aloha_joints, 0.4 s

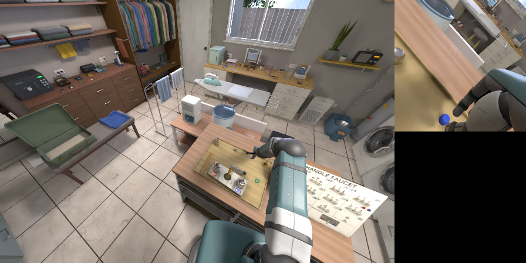R joints 4 70 79 -6 0, 718 -32 56, 0 0 -100, 100 -7 0, 4, tips 15 33 124, 16 61 125, 6 43 74. Torso joints 847. Base. Camera 16 199 941, 66 22 -71, 32 -95 0
[0.072, 1.228, 1.375, -0.105, 0.000, 0.04, 0.015, 0.033, 0.124, 0.016, 0.061, 0.125, 0.006, 0.043, 0.074, 0.847, 0.000, 0.000, 0.000]

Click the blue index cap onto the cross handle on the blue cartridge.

[0.076, 1.241, 1.334, -0.077, 0.056, 0.26, 0.015, 0.018, 0.124, 0.015, 0.075, 0.125, 0.006, 0.043, 0.075, 0.847, 0.000, 0.000, 0.000]
